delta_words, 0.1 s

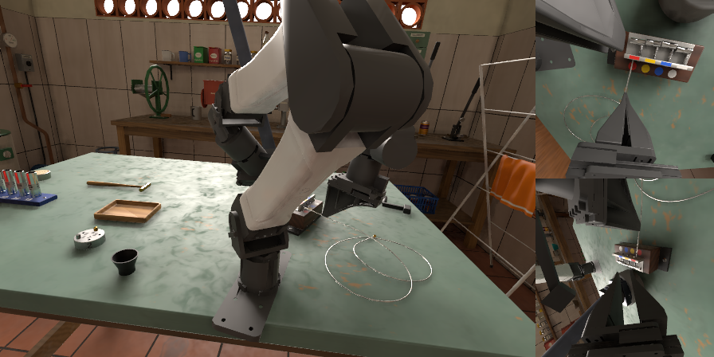R 70 198 537, 50 68 54, -24 71 -66, 18. L 141 246 519, -18 98 -3, 57 12 81, 0. Camera 301, 2 32 95, 100 -6 0

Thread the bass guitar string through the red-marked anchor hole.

R right 0 tipaway 0 open 1 L left 3 away 1 cw 1
